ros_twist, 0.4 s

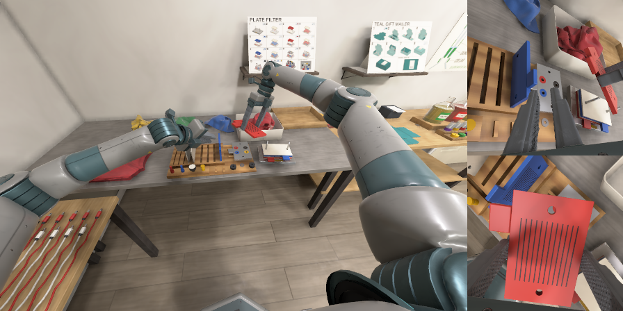R 770 -327 201, 1 31 -95, 38 -88 -29, 99. L 714 -111 212, 56 -60 -57, -10 -73 67, 17. Base. Head -18 41. Camera 138 -28 611, 72 -24 -66, -31 -95 0

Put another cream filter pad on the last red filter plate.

right_twist: {linear: {x: -0.082, y: -0.236, z: -0.073}, angular: {x: -0.48, y: -0.20, z: 1.29}}
right_gripper: {position: 0.089}
left_twist: {linear: {x: 0.076, y: 0.199, z: -0.112}, angular: {x: 1.12, y: -0.10, z: -0.16}}
left_gripper: {position: 0.017}
cmd_vel: {linear: {x: 0.000, y: 0.000}, angular: {z: 0.000}}
head: {pan: 0.00, tilt: 0.00}
